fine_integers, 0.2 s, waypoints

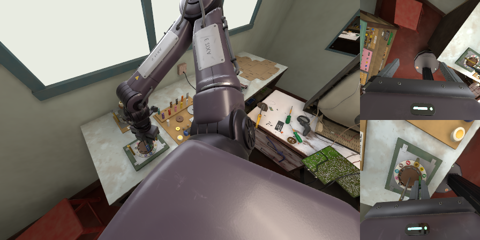R 351 -263 96, 0 0 -100, -99 -11 0, 5. L 494 180 336, 0 0 -100, 0 -100 0, 110. Base. Head -63 50. Camera 89 -69 613, 28 -57 -77, -89 -45 0
35130,-26289,9604,23410,-20948,-22,474,49416,17988,33561,-31408,-7,34,11000,0,0,0,-11064,8799

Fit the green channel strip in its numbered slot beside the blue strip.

35166,-26318,9112,23414,-20950,-19,0,49427,17996,33552,-31414,-6,20,11000,0,5,-1,-11051,8795
